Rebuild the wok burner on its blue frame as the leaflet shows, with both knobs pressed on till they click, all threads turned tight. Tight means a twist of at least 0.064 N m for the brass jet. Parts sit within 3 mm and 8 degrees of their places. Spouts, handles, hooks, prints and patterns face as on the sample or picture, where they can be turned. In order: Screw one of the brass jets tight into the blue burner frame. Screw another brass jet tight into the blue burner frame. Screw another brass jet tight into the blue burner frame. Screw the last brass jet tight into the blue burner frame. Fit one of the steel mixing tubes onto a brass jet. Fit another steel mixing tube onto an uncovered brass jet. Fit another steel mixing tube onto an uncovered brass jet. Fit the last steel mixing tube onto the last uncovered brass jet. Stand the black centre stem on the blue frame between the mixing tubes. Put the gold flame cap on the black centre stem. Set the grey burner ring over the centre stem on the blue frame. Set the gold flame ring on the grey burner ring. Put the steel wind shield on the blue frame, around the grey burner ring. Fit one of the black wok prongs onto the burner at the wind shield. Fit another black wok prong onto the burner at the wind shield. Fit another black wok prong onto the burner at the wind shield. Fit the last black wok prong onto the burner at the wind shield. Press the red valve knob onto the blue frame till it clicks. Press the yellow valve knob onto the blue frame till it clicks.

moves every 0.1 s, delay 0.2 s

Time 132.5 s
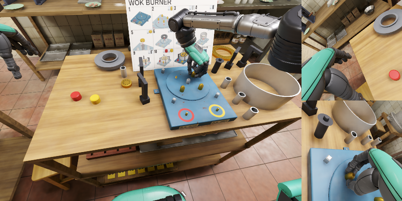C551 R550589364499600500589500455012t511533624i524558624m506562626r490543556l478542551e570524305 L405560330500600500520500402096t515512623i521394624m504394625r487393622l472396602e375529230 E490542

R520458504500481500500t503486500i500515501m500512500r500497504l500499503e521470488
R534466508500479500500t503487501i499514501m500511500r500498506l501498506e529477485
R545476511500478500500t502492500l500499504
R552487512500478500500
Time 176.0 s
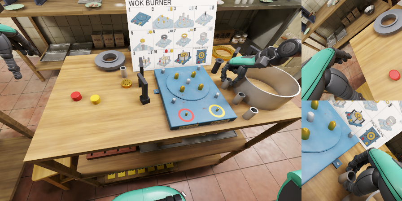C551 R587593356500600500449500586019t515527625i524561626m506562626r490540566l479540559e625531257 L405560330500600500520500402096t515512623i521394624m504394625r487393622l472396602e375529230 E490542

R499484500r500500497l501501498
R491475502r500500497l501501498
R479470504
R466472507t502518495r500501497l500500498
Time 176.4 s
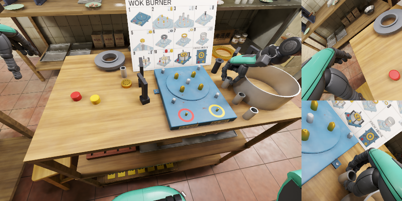C551 R587590356500600500449500586018t515528624i524561626m506562626r490540562l479540556e625531257 L405560330500600500520500402096t515512623i521394624m504394625r487393622l472396602e375529230 E490542

R458476509
R454482510r500501497l500500498e490485525
R453483510e487483526
R454483510e484483526
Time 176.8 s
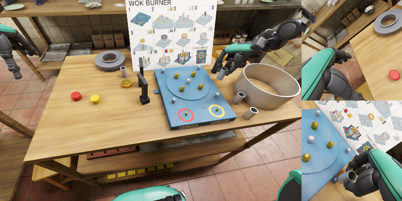C551 R575580358500600500449500586018t515528625i524561626m506561626r490541558l479541553e623527262 L405560330500600500520500402096t515512623i521394624m504394625r487393622l472396602e375529230 E490542

R456484509r499501499l500501499e483484526
R464492508
R477502505
R490509501r500502499
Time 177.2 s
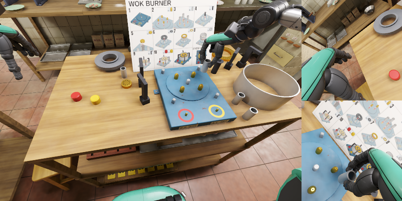C551 R556573362501600500449501586018t515528625i524561626m506561626r490541557l479541552e617521273 L405561330500600500520500402096t515512623i521394624m504394625r487393622l472396602e375529230 E490542

R497506500
hold
R500499500
hold
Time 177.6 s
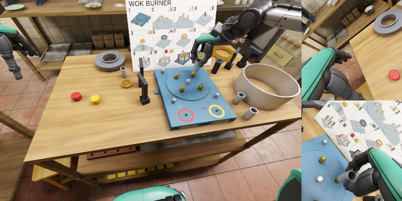C551 R550575364500600500449500586018t515528625i524561626m507561626r490543556l478542551e614520277 L405560330500600500520500402096t515512623i521394624m504394625r487393622l472396602e375529230 E490542

R500500499
R500502500
R500504501501500501500
R500507501
R500510500
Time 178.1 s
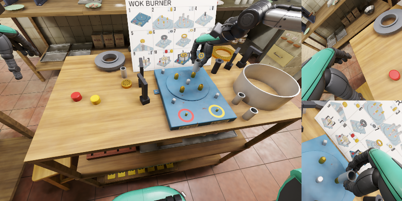C551 R550575364500600500449500586018t515528625i524561626m507561626r490543556l478542551e614520277 L405560330500600500520500402096t515512623i521394624m504394625r487393622l472396602e375529230 E490542

R500512499
R500512499
R500512499
R500511500
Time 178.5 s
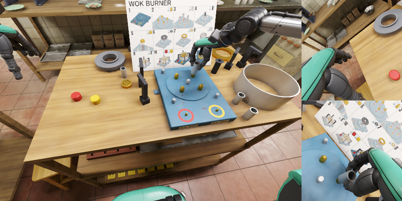C551 R550579364499600501449499586018t515528625i524561626m507561626r490543556l478542551e614521277 L405560330500600500520500402096t515512623i521394624m504394625r487393622l472396602e375529230 E490542

R501509500
R501505500
R500503500
hold
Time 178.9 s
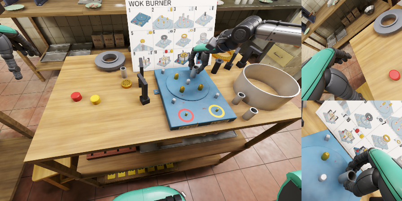C551 R550584364499600501449499586018t515528625i524561626m507561626r490543556l478542551e614522277 L405560330500600500520500402096t515512623i521394624m504394625r487393622l472396602e375529230 E490542

hold
hold
R500500500500500500500
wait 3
R500499500
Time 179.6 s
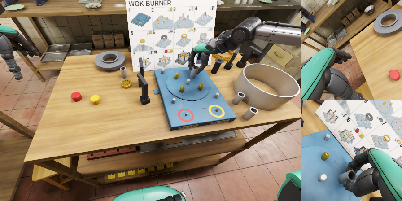C551 R550584364499600501449499586018t516528625i524561625m506561626r490543556l478542551e614522277 L405560330500600500520500402096t515512623i521394624m504394625r487393622l472396602e375529230 E490542

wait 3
R500501499t501513496i499494498m499493497
R500502499t500504499i500498499m500498499
R501502499t500499500i500501500m500501500
R501500499499500499500t500499500i500501500m501502500
R501490499499499499500t500498500i500502500m500502500
R502478498500497500500t500498500i500502500m500502500
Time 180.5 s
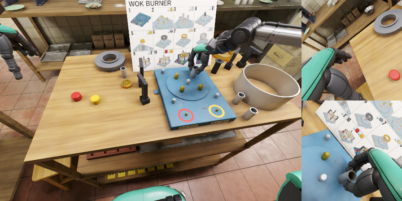C551 R550584364499600501449499586021t515526625i524562625m506562626r490543556l478542551e614523277 L405560330500600500520500402096t515512623i521394624m504394625r487393622l472396602e375529230 E490542

R511469489500495500500t500494500i499508500m500507500r500499502l500499501
R521469478500494500500t500490500i499512500m500512500r500498504
R530482467500493500500t500487500i500516500m500515500r500497505l500498505
R535496461499493500500t500489500i500513500m500513500r500499506l500499504
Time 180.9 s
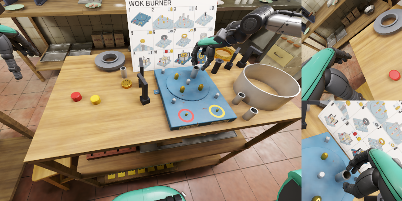C551 R553576361500600501445500583031t515522625i524568626m507568626r490542557l478541552e616522275 L405561330500600500520500402096t515512623i521394624m504394625r487393622l472396602e376529230 E490542

R538506458499493500500t500495500
R538507458499493500500r500501503l501499503
R538507458499492500500r500500502l501499503
R537507458499492500500r500500502e506527452
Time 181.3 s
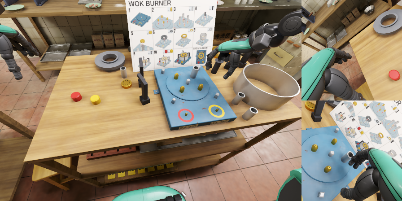C551 R567574346500600501437499578057t515510625i524583626m507583626r490541563l478540556e625529258 L405560330500600500520500402096t515512623i521394624m504394625r487393622l472396602e375529230 E490542

R538507458499493500500l500500502
R537507459499493500500r500499501
R537507459499493499500
R535508462499493499500
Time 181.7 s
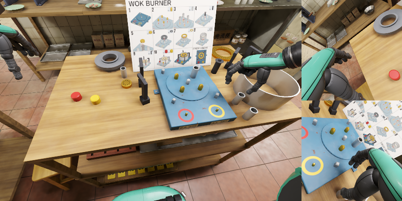C551 R582577329500600501430499571057t515511625i524583626m507583626r490541565l479539559e628539238 L405560330500600500520500402096t515512623i521394624m504394625r487393622l472396602e375529230 E490542

R525512472499494500500
R515516484499496500500e495510486
R506512494e498505493
R502505498e499502500
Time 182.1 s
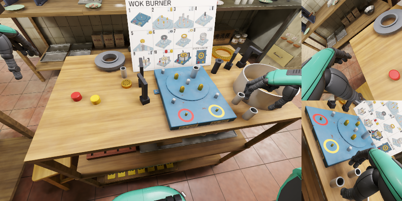C551 R594581317500600500424500565057t515511625i524583626m507583626r490540566l478539560e626546223 L405560330500600500520500402096t515512623i521394624m504394625r487393622l472396602e375529230 E490542

hold
hold
hold
R500507500t500505500i500495500m500494500
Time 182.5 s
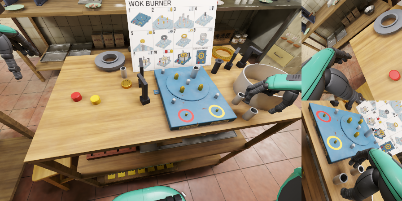C551 R595584315501600500423501564057t515511625i524583626m507583626r490540566l478539560e626548221 L405560330500600500520500402096t515512623i521394624m504394625r487393622l472396602e375529230 E490542

R500514499
R500518499i500495500m500494500
R500517499t500504500i500495500m500494500
R500516499t500504500i500495500m500494500
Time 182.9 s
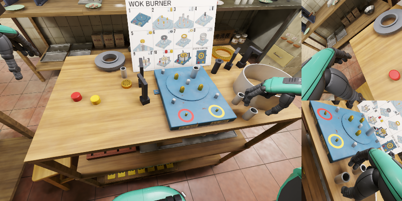C551 R595586315501600500423501564050t515514625i524579626m507579626r490540566l478539560e626548220 L405561330500600500520500402096t515512623i521394624m504394625r487393622l472396602e375529230 E490542

R501514499t500504500i500494500m500494500
R500508500t500504500i500494500m500494500
R500503500500499500500t500505500i500494500m500494500
Rt500505500i500494500m500494500
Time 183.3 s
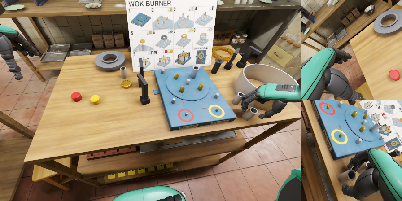C551 R595593315501600500423501564037t515519625i524572626m507571626r490540566l478539560e626547220 L405561330500600500520500402096t515512623i521394624m504394625r487393622l472396602e375529230 E490542

R500499500500500500500t500505500i500494500m500494500
Rt500505500i500494500m500493500
Rt499506500i500494500m500493499
Rt499501500i500494500m500498499
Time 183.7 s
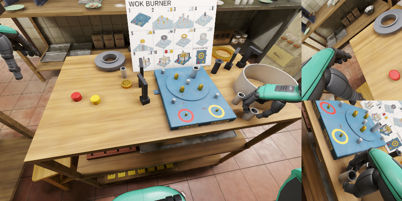C551 R595594315501600500423501564024t516525625i524564626m507563626r490540566l478539560e626547220 L405561330500600500520500402096t515512623i521394624m504394625r487393622l472396602e375529230 E490542

Rt500503499i500498499m500497498
Rt501510498i499497499m499494498r500500499l501500499
Rt502517496i499495498m499492497r500500497l501500497
R500500500t502521494i499492497m499490496
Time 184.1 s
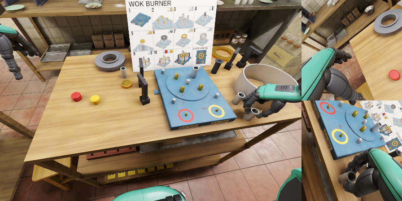C551 R595594315501600500423501564020t515525625i524560626m507561626r490540566l478539560e626547220 L405561330500600500520500402096t515512623i521394624m504394625r487393622l472396602e375529230 E490542

R500494500r500500497l501500497
R500484500i498491497m500489495r500500497l501501497
R494473504i498491497r500500497e501501507
R485465511r500500497l500500498
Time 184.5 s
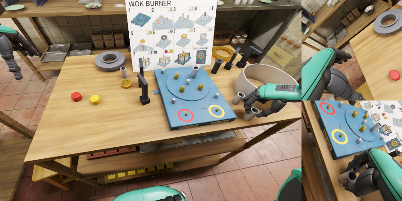C551 R595593315501600500423501564017t516528625i524560625m506561626r490540563l479539557e626547220 L405561330500600500520500402096t515512623i521394624m504394625r487393622l472396602e375529230 E490542

R474467518r500501497l500500498
R465477524
R459486529
R458491530t500519494r499501498l500501499
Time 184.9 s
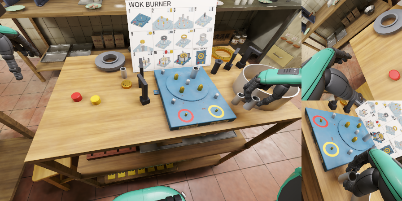C551 R590581319501600500423501564017t516528625i523559625m507561626r490540559l479539554e627546226 L405561330500600500520500402096t515512623i521394624m504394625r487393622l472396602e375529230 E490542

R458492530
R457492530
R458492530i499493498r500501499l500501499
R459493529
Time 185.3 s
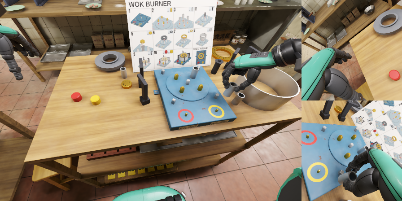C551 R571576332501600499423501564017t516528624i523559625m507561626r490541557l479540552e628537242 L405561330500600500520500402096t515512623i521394624m504394625r487393622l472396602e375529230 E490542

R466497524
R478504516
R490508508
hold
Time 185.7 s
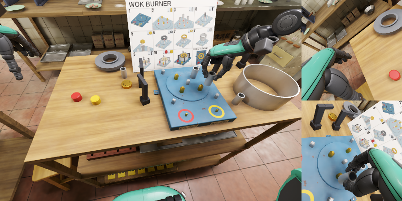C551 R556574343501600499423501564017t516528624i524559625m507561626r490542556l478541551e624528260 L405561330500600500520500402096t515512623i521394624m504394625r487393622l472396602e376529230 E490542

hold
hold
hold
R498501500502500500500
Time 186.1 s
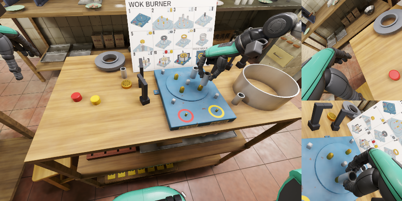C551 R554576344501600500423501564017t516528624i524559625m507561626r490542556l478541551e623527263 L405561330500600500520500402096t515512623i521394624m504394625r487393622l472396602e375529230 E490542

R496503500504500499500
R497507499504500499500
R499509499
R500511499
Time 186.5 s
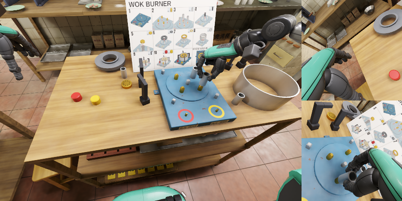C551 R553577344501600503423499564017t516528624i524559625m507561626r490542556l478541551e623527262 L405561330500600500520500402096t515512623i521394624m504394625r487393622l472396602e375529230 E490542

R500512500
R500512500
R500511500
R500508499
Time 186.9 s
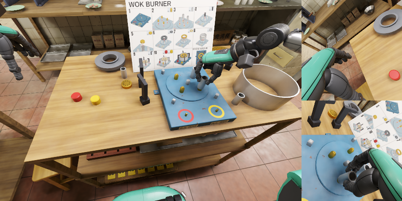C551 R553582344502600504423499564017t516528624i524559625m507561626r490542556l478541551e623528262 L405561330500600500520500402096t515512623i521394624m504394625r487393622l472396602e375529230 E490542

R500506499
R500503500t499518494m499488495r500501500
hold
hold
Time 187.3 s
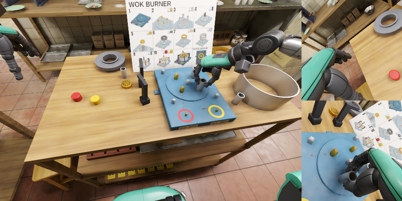C551 R553585344501600505423498564017t516528624i524559625m507561626r490542556l478541551e623528262 L405561330500600500520500402096t515512623i521394624m504394625r487393622l472396602e375529230 E490542

R500500500500500500500
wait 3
R500499500
hold
hold
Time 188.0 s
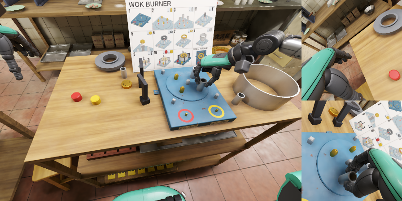C551 R553585344501600505423498564017t515527624i524558625m506561626r490543556l478541551e623528262 L405561330500600500520500402096t515512623i521394624m504394625r487393622l472396602e375529230 E490542

hold
R500500500t501518495m499489495
R500501500t500509498i499497499m500495498
R500503499t500499500i500501500m501500500
